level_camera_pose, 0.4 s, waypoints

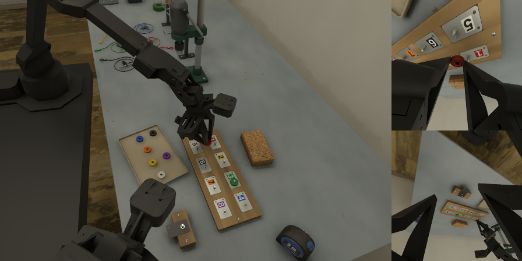R -65 451 98, 12 96 24, -89 0 45, 66. L 57 556 444, 39 91 -15, 39 -1 92, 21. Camera 612, 3 76 65, 100 -4 0
R484613274512596524411500545066 L514639361539591485539499592021

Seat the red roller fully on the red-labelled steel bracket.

L520642365539591486535499594011
